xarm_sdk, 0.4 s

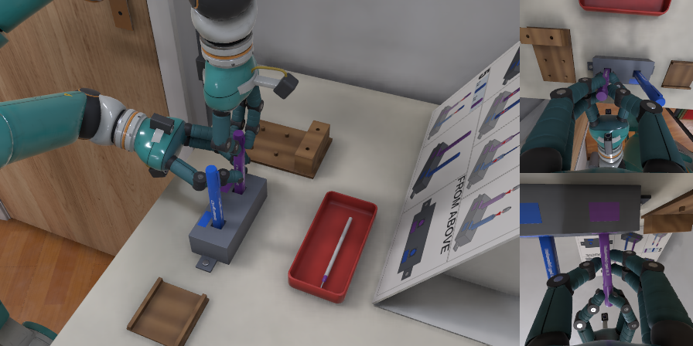R 496 313 81, 96 12 -24, -12 99 0, 8, tips 0 -13 145, 12 11 146, -12 11 146. L 503 310 138, -1 4 -100, 0 -100 -4, 1, tips 0 8 144, 12 -9 146, -12 -11 145. Camera 756 -166 638, -29 63 -72, 92 39 -3
right.set_servo_cartesian([495.9, 313.2, 81.1, 179.7, 75.8, -173.2])
right.set_gripper_position(51)
right.move_thumb(0.0, -13.2, 144.9)
right.move_index(11.5, 11.5, 146.2)
right.move_middle(-11.5, 11.4, 146.1)
left.set_servo_cartesian([503.4, 309.9, 138.4, -177.6, 0.5, -0.2])
left.set_gripper_position(8)
left.move_thumb(0.0, 8.4, 144.0)
left.move_index(11.5, -9.2, 145.6)
left.move_middle(-11.5, -10.6, 145.4)

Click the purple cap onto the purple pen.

right.set_servo_cartesian([499.7, 314.8, 81.2, 179.5, 75.9, -173.3])
right.set_gripper_position(0)
right.move_thumb(0.0, 2.2, 137.8)
right.move_index(11.5, 1.9, 142.4)
right.move_middle(-11.5, 0.2, 141.8)
left.set_servo_cartesian([504.0, 311.1, 140.3, -177.6, 1.1, -0.3])
left.set_gripper_position(0)
left.move_thumb(0.0, -8.3, 136.1)
left.move_index(11.5, 4.8, 139.8)
left.move_middle(-11.5, 1.6, 140.9)
